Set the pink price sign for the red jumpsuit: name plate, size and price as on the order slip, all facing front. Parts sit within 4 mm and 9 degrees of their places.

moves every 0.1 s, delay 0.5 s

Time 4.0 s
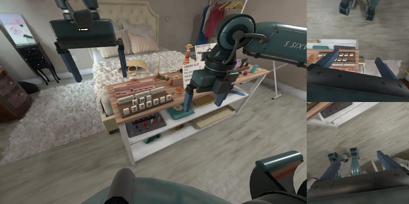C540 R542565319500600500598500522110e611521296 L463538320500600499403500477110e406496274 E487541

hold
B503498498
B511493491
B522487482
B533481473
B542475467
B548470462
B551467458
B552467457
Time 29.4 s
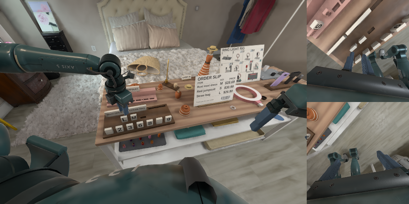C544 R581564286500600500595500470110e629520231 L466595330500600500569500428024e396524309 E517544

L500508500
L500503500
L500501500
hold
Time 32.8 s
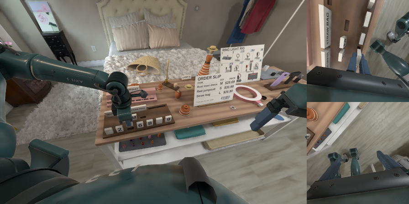C544 R581564286500600500595500470110e629520231 L471603323500600500525500403010e400527313 E517544

L495501563500503500500
L495507559501503501500
L496513553501503500500
L498518537501502500500
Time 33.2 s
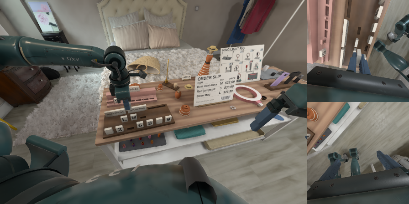C544 R581564286500600500595500470110e629520231 L470589337500600500523500403010e399522312 E517544

L499521521
L499516509
L499510503
hold
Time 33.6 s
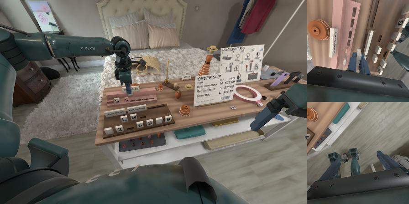C544 R581564286500600500595500470110e629520231 L467591363500600499518499402010e407523317 E517544

hold
hold
hold
hold
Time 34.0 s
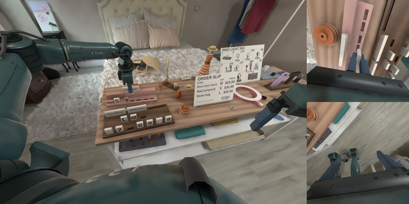C544 R581564286500600500595500470110e629520231 L467597371500600500517500402010e413527321 E517544

L499507499
L498515499
L498521500
L499523500
L500521500e503505502
L500517500
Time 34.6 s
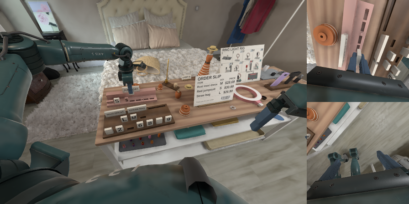C544 R581564286500600500595500470110e629520231 L467598371500600500517500402010e413527321 E517544

L501511501
L500509500
L500507500
L500506500
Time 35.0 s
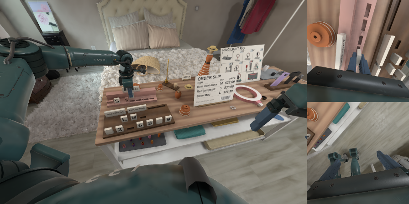C544 R581564286500600500595500470110e629520231 L466605371500600500517500402010e413531322 E517544

L500504500
hold
hold
L500502500500500500514
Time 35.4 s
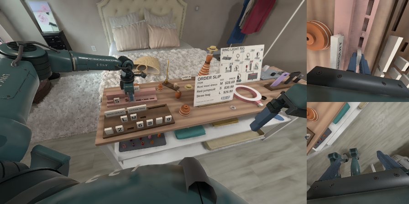C544 R581564286500600500595500470110e629520231 L466612371500600500517500402010e414533323 E517544

hold
hold
hold
hold
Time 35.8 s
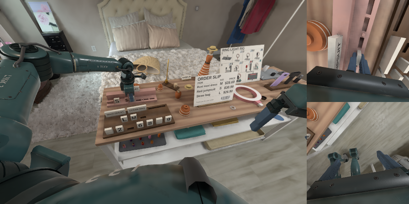C544 R581564287500600500595500470110e629520231 L466614371500600500517500402010e414533323 E517544

hold
hold
hold
hold
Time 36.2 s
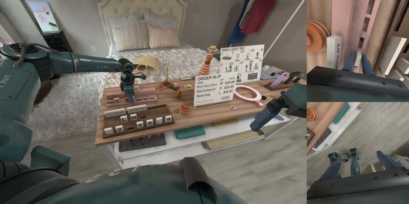C544 R581564286500600500595500470110e629520231 L466614371500600500517500402024e414533323 E517544

L500491500
L500481500
L500470499
L499463497
L496463487500499500500
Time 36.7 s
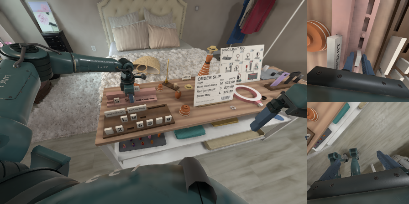C544 R581564286500600500595500470110e629520231 L466614371500600500517500402024e414533323 E517544

L491470475
L486482460500498500500
L482493449e464496474
L480499445499498500500e465500472
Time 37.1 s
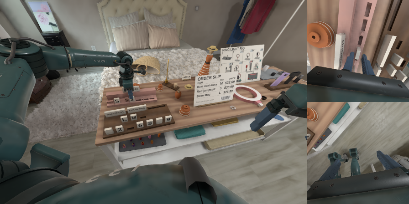C544 R581564286500600500595500470110e629520231 L466604370500600500517500402024e413530322 E517544

L480501443499497500500
L480504443
L481507445499498500500
L482511450499498501500
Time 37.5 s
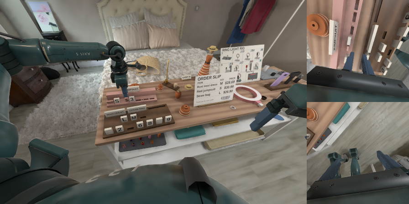C544 R581564286500600500595500470110e629520231 L461593357500600501519501402024e403525315 E517544

L485516458499498501500
L491520472
L496521487500499500500
L498516495
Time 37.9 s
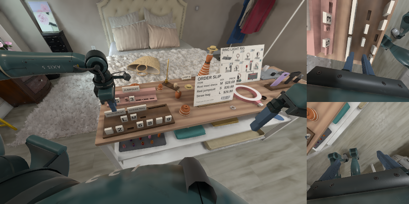C544 R581564286500600500595500470110e629520231 L454593335501600501522500402024e387528302 E517544

L499508499
L500503500
hold
hold
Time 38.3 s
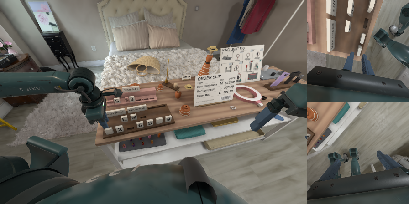C544 R581564286500600500595500470110e629520231 L448600318500600500525500403024e379535291 E517544

hold
hold
L501505500
L501511500500501500500
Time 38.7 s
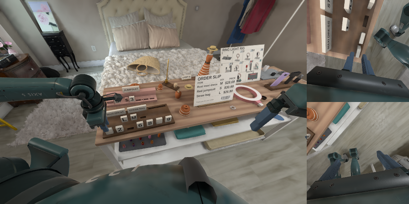C544 R581564286500600500595500470110e629520231 L448604316500600500525500403024e378536291 E517544

L501515500
L501516500
L501515500
L500512500
L499507500
hold
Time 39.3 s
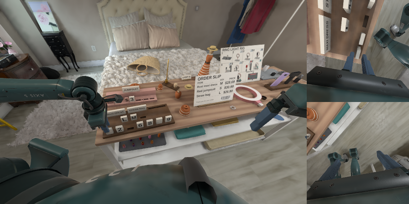C544 R581564286500600500595500470110e629520231 L448606316500600500525500403024e379536291 E517544

hold
L501500500500500500476
hold
L500500500
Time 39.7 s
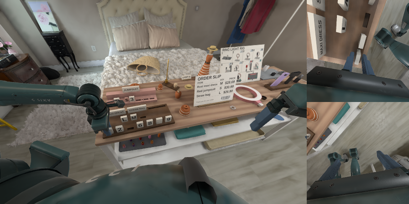C544 R581564286500600500595500470110e629520231 L448613316500600500524500403024e380537293 E517544

hold
hold
hold
hold
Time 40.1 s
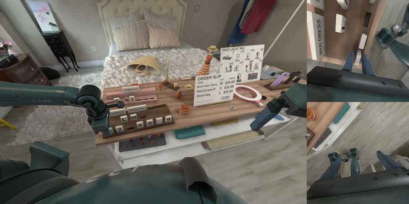C544 R581564286500600500595500470110e629520231 L448613316500600500524500403024e380537293 E517544

hold
L500490500
L500479500
L500469500
L501461502500497500500
L503461507499488500500
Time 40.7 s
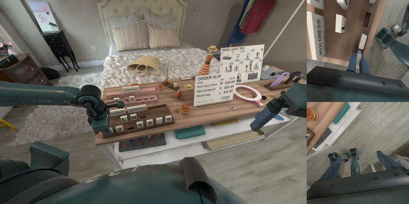C544 R581564286500600500595500470110e629520231 L448613316500600500524500403010e380537293 E517544

L507466514499478500500
L511477522500466500500
L513487526500458500500e515484520
L514494528500454499500
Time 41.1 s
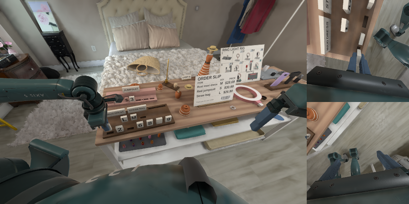C544 R581564286500600500595500470110e629520231 L448603316500600500525500403010e379536291 E517544

L514495530501454499500
L515497530500454499500
L515498529500453499500
L515499529500453500500e520490518
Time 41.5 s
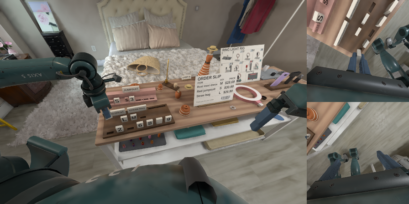C544 R581564286500600500595500470110e629520231 L452590324500600500561500421010e381532295 E517544

L514499529500454500500e521490517
L514500529501454500500e521493516
L514501529501453500500e522495516
L514501529500453499500e524495516
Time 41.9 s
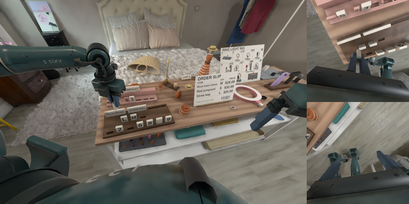C544 R581564286500600500595500470110e629520231 L458588337500600499598499478010e389527304 E517544

L515502529500454499500
L514504529500454500500
L514505528500454500500
L514506527501456499500
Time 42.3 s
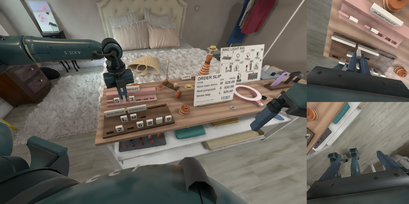C544 R581564286500600500595500470110e629520231 L464588349500600500588500547010e399523312 E517544

L512509525501460500500
L509514518500471500500
L505517510500483500500
L502513505
